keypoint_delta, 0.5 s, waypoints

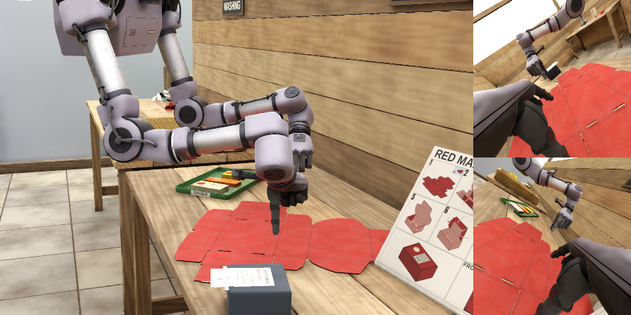R 105 410 1186, 8 97 23, 30 -24 92, 72, tips 15 -12 123, 26 105 125, 5 43 74, -11 40 66, -27 38 60. L 152 409 1471, -3 97 -24, 14 24 96, 72, tips 15 12 123, 26 -105 125, 5 -43 75, -11 -40 66, -27 -38 60. Base. Camera 523, 0 23 97, 100 -1 0

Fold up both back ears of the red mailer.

R500522500t500500500i500499500m500500500r500500500l500500501 L500523500499498496500500505t500500500i500501500m500501501r500500500l500500501 B500500500
